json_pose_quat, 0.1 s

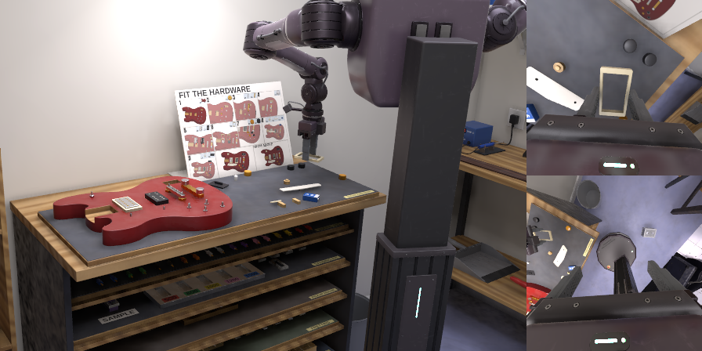R 305 -193 438, 0 1 -100, -51 -86 -1, 110. L 514 99 88, 1 0 -100, 77 -64 1, 47. Base. Camera -1466 696 714, 92 -21 -32, -20 -98 5
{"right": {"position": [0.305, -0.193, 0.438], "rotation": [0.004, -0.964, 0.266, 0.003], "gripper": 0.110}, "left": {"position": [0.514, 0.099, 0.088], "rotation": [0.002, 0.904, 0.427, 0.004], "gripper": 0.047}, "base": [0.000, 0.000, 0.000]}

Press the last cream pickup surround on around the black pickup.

{"right": {"rotation": [0.003, -0.964, 0.266, 0.002]}, "left": {"position": [0.492, 0.138, 0.116], "rotation": [0.001, 0.911, 0.412, 0.000], "gripper": 0.037}}
